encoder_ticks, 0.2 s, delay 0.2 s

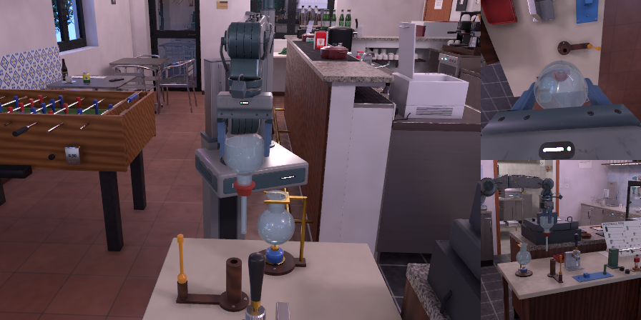R joints 12 36 -18 58 11 87 -2, 621 -224 1167, 0 0 -100, -43 -90 0, 83. Torso joints 536. Base. Camera 1400 -546 1449, -87 35 -34, 37 93 1
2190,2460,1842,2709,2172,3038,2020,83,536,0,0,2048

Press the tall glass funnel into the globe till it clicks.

2094,2307,1840,2858,2130,3037,2093,73,536,0,0,2048
